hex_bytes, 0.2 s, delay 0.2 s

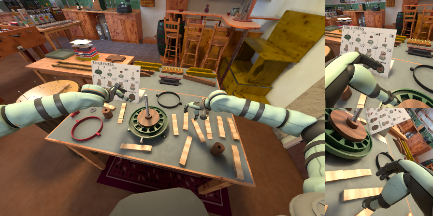R 172 477 396, 0 100 0, -60 0 80, 57, tips 13 4 105, 20 74 105, 5 74 106. L -183 380 444, 58 74 36, 53 0 -85, 71, tips 13 4 105, 20 -78 107, 5 -82 106. Base. Head -7 40. Camera 618, 2 73 68, 100 -2 0

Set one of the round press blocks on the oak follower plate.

8008008008008008004BB80080080080080080080080080062A68884E8C58057201BE800800800800800800800800800800800800800800
